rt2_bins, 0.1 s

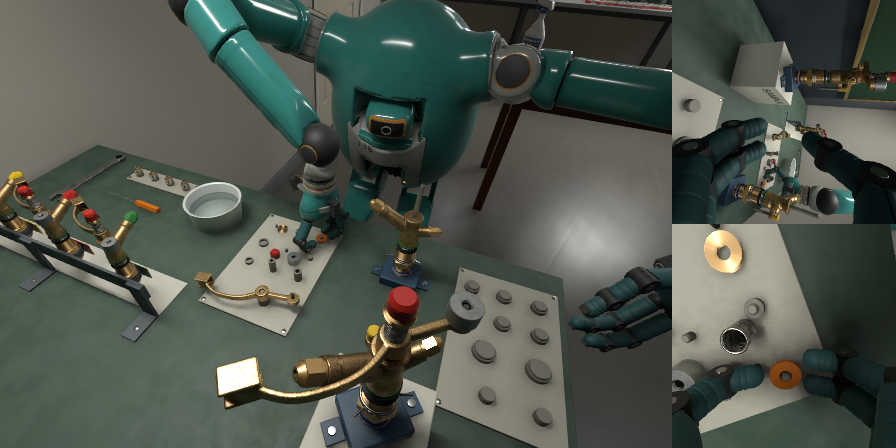R 422 -44 6, -1 0 -100, -94 34 1, 30, tips 0 -24 129, 12 22 131, -12 23 131. L 578 367 201, 51 -79 -34, 12 -33 94, 30, tips 0 24 145, 12 -23 146, -12 -23 146. Base. Camera 881 174 537, -67 -27 -69, -39 92 2

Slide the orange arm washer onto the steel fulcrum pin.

0 128 128 128 128 128 128 198 128 130 128 128 126 128 128 126 128 128 128 128 128 128 128 193 128 128 128 128 128 128 128 128 128 128 128 128
